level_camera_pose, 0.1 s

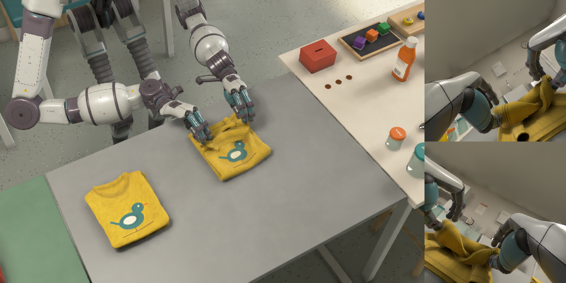R -40 1368 1103, 54 57 -61, 37 -82 -44, 23, tips 21 37 153, 30 79 154, 6 80 155. L 100 1367 1190, 32 58 -75, -24 82 52, 25, tips 21 -35 153, 30 -80 155, 6 -81 155. Base. Camera 1432, -1 78 62, 100 1 0
R490842526554557439537418456023t500500500i500500500m500500500 L525842547532558425476582552025t500500500i500500500m500500500 B500500500

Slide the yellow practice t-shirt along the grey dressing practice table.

R490841526554557439537418456027t500498500i500503500m500502500 L525841547532558425476582552029t500502500i500498500m500497500
